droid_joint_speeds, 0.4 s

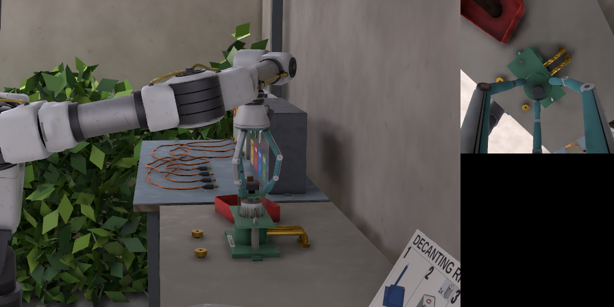R joints 107 14 -91 69 -81 96 -52, 599 45 992, 0 0 -100, 29 -96 0, 59, tips 0 -35 200, 32 18 200, -31 18 200. Torso joints 281. Camera 263 -1552 1377, 17 97 -18, 98 -18 0

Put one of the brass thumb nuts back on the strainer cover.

[0.12, -0.10, 0.10, 0.30, 0.14, 0.06, 0.72, 0.74, 0.000, -0.003, -0.001, 0.001, 0.000, -0.001, -0.001, 0.002, -0.001, 0.000]
